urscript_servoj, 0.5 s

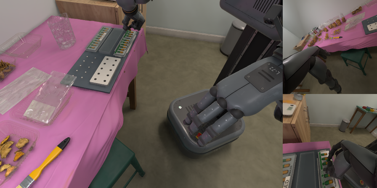R joints 51 77 -67 125 82 -107 -132, 430 -340 797, 28 -26 -92, -92 -33 -19, 0, tips 18 34 107, 25 54 109, 6 44 68, -13 41 61. L joints 10 19 3 144 19 -115 17, 449 274 935, 0 0 -100, -100 0 0, 96, tips 17 13 122, 29 -106 123, 6 -107 125, -18 -107 121. Torso joints 557. Camera 652 367 1206, -24 -58 -78, -93 37 1
servoj([0.8846, 1.3508, -1.1632, 2.1777, 1.4228, -1.8737, -2.2977]) # right
rq_move(255) # right
set_thumb([0.018, 0.034, 0.107]) # right
set_index([0.025, 0.054, 0.109]) # right
set_middle([0.006, 0.044, 0.068]) # right
set_ring([-0.013, 0.041, 0.061]) # right
servoj([0.1808, 0.3388, 0.0493, 2.5082, 0.3281, -2.0088, 0.3008]) # left
rq_move(0) # left
set_thumb([0.017, 0.013, 0.122]) # left
set_index([0.029, -0.106, 0.123]) # left
set_middle([0.006, -0.107, 0.125]) # left
set_ring([-0.018, -0.107, 0.121]) # left
set_torso([0.557])

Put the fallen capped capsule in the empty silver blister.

servoj([0.8720, 1.3367, -1.2539, 2.2557, 1.1689, -1.8459, -2.4648]) # right
rq_move(254) # right
set_thumb([0.019, 0.036, 0.107]) # right
set_index([0.025, 0.051, 0.107]) # right
